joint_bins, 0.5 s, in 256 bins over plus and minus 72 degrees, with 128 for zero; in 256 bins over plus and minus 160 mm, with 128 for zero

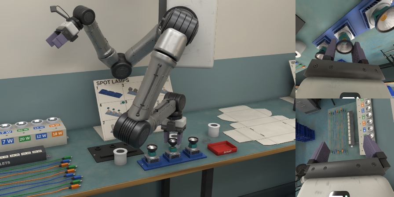R joints 45 4 -31 114 28 -94 19, 555 7 493, 63 50 -60, 56 -82 -10, 94. L joints 26 19 -115 125 16 -97 10, 50 35 95, 0 1 -100, -96 27 0, 44. Torso joints 534. Base. Camera 28 1459 746, 9 -95 -31, -100 -10 1

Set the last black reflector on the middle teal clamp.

128 128 128 128 128 128 128 255 128 128 128 127 128 129 128 109 128 128 128 128
